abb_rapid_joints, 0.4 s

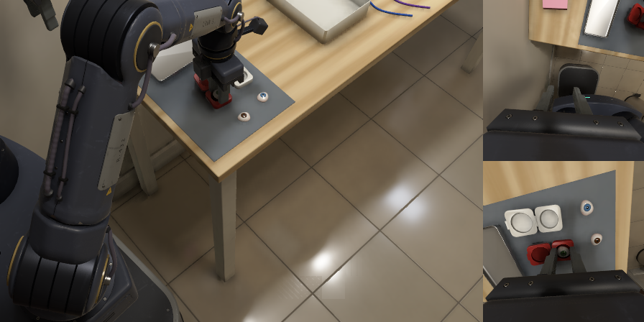R joints -35 48 -23 86 -2 55 32, 510 -60 25, 0 0 -100, -22 -97 0, 25. L joints 48 -6 64 113 -15 75 20, 323 192 191, 0 1 -100, 0 -100 -1, 38. Torso joints 417. Camera 58 -534 866, 38 34 -86, 69 -73 2
T_ROB_R: MoveAbsJ [-34.8,48.2,-23.5,85.7,-2.2,54.9,31.9], vmax, fine, tool0;
T_ROB_R: g_MoveTo 25.0;
T_ROB_L: MoveAbsJ [48.1,-5.7,64.1,113.1,-15.0,75.5,20.0], vmax, fine, tool0;
T_ROB_L: g_MoveTo 37.8;
Set_torso [417.2];

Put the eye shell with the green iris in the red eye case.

T_ROB_R: MoveAbsJ [-34.8,48.3,-23.5,85.6,-2.2,54.9,31.9], vmax, fine, tool0;
T_ROB_R: g_MoveTo 30.0;
